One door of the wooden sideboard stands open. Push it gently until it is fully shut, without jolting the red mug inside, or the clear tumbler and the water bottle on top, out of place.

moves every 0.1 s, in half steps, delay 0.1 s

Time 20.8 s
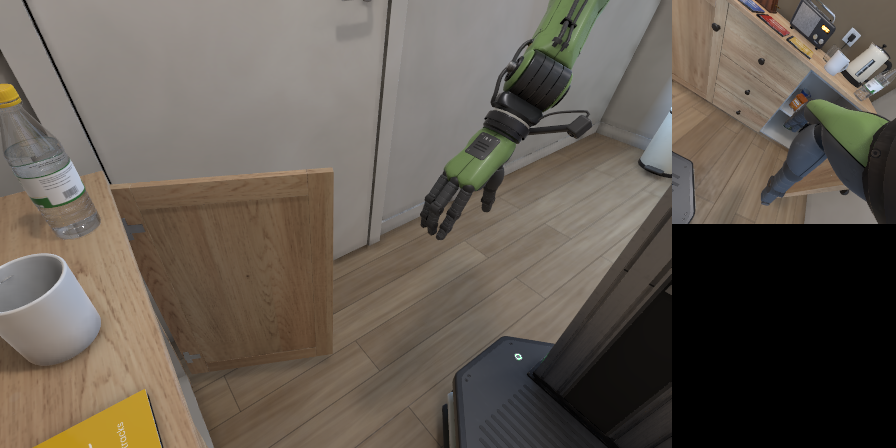C540 R555593365500600500418500443096t515488623i521606624m504606625r487607622e611507430

hold
R480508509498494506500
R447520523497486514500
R418528537495480520500
R406528545495480522500
R403526552493480524500
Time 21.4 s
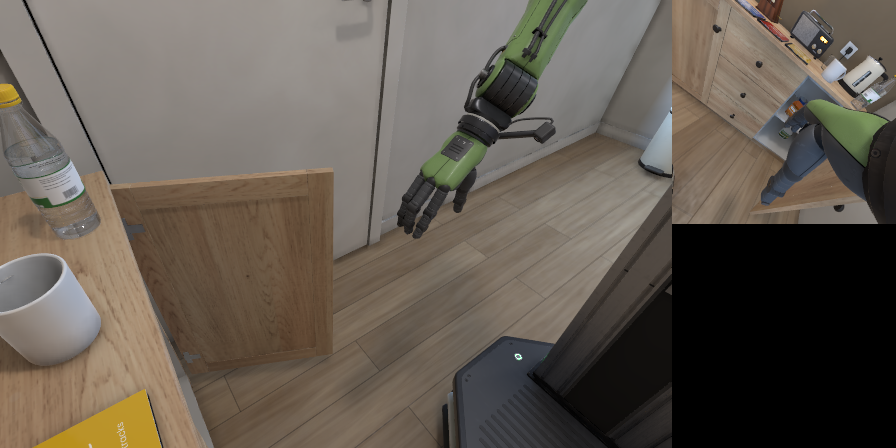C540 R543597370490599497424490435096t515488623i521606624m504606625r487607622e604506431

R403520558491482527500
R404512566489486525500
R408504571489490525500
R412500577489494523500
R416496581487500521500
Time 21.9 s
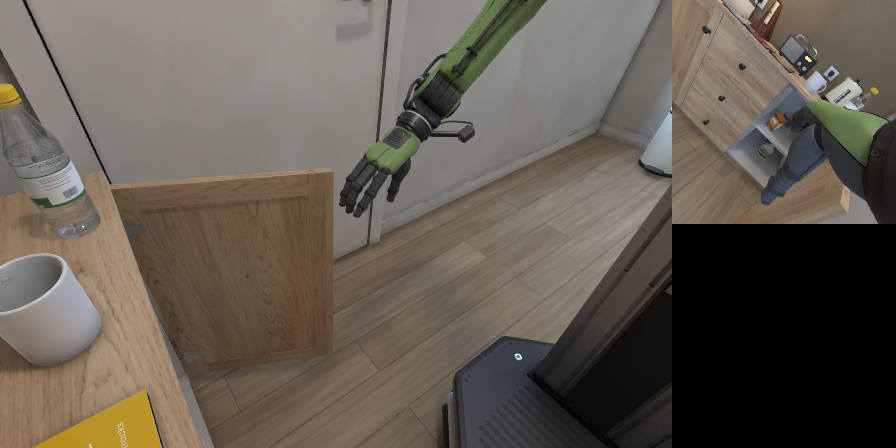C540 R518600386471595486438470428096t515488623i521606624m504606625r487607622e591508430

R423492587487506519500
R429488590489512515500
R437490590491518511500
R445490587488522509500
R456498581488528505500
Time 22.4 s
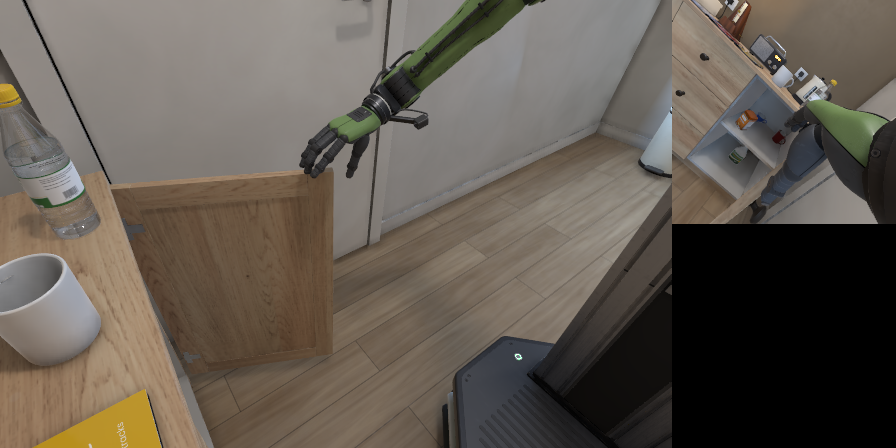C540 R499597408457588480437454437096t515488623i521606624m504606625r487607622e581513424

R468506570486532499500
R483520555486534495500
R498532538484534493500
R511546521483534489500
R522556505483532485500
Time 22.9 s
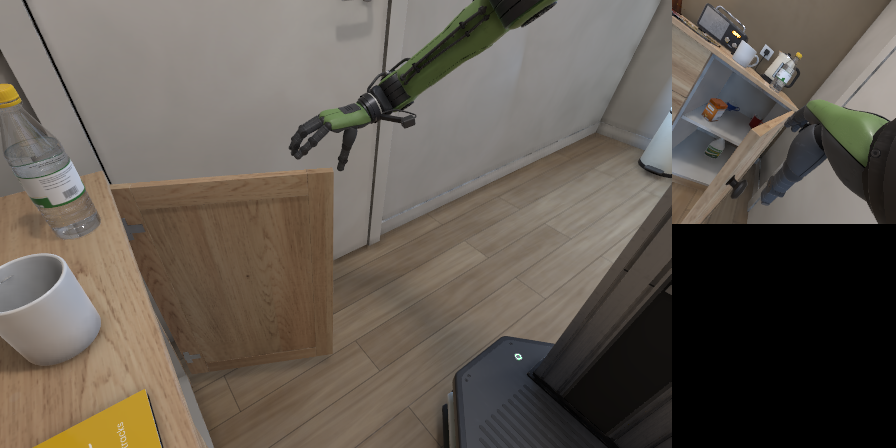C540 R494601423454586480422449464096t515488623i521606624m504606625r487607622e573520414

R528556494485528485500
R528550490487522487500
R520534493491514490500
R510518495498506494500
hold
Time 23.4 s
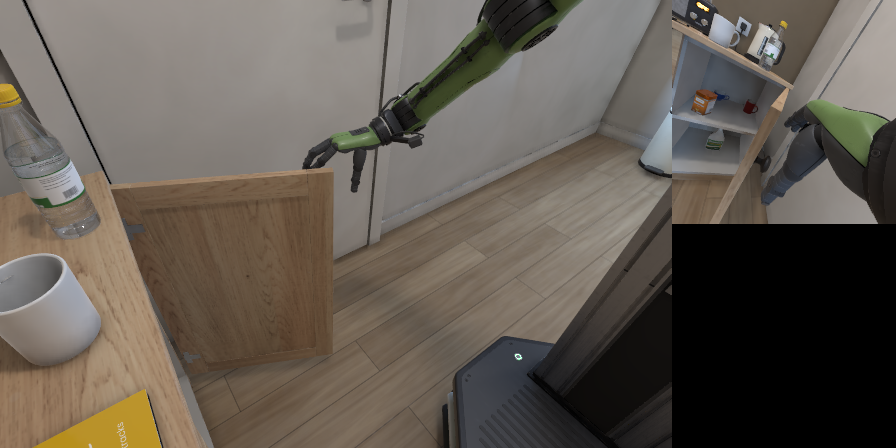C540 R500613421459589479411456486096t515488623i521606624m504606625r487607622e572526405

R500500500
hold
hold
R499500488500498502500
R501502476500494504500
R502504466498492504500
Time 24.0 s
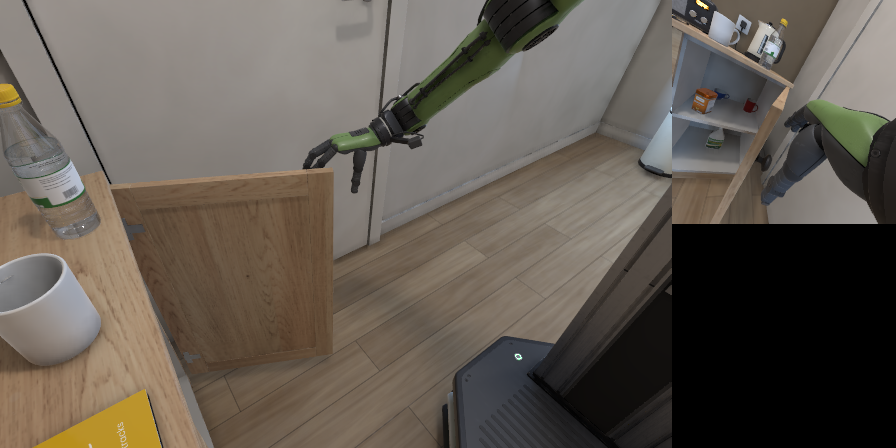C540 R500613421460589479411456485096t515488623i521606624m504606625r487607622e572527405

R504504464498490504500
R504504458500488506500
R505506448500486508500
R504506434498486508500
R504506422496486508500
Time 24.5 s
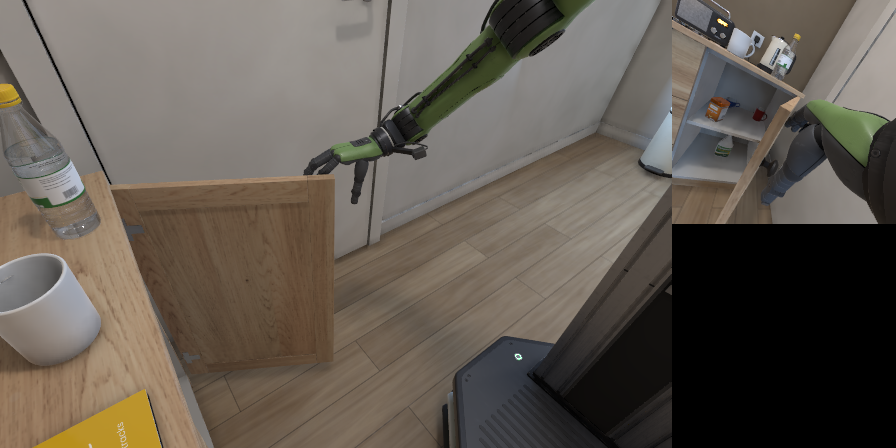C540 R501614411457587474415452477096t515488623i521606624m504606625r487607622e575528404

R501504412494486508500
R499504406496488508500
R494504400496490508500
R488502400496492508500
R482502401494496506500
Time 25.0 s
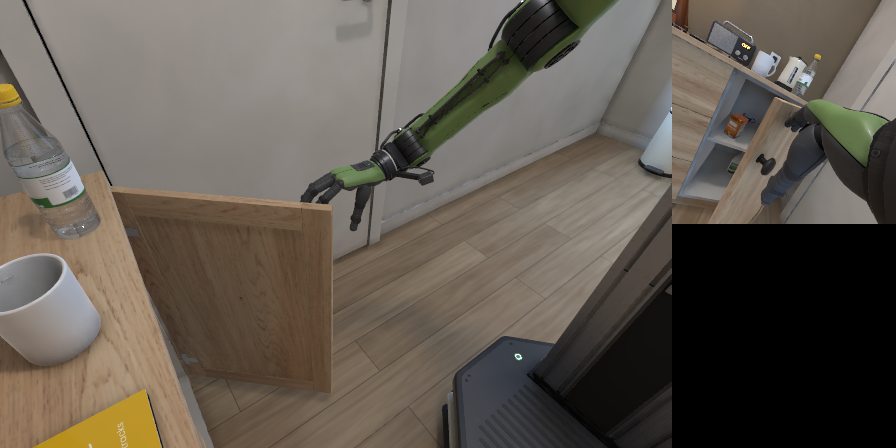C540 R500616388454583467422445470096t515488623i521606624m504606625r487607622e580532400

R478500399
R474500397494502502500
R468498400494504500500
R464500402494506498500
R460498402496506496500
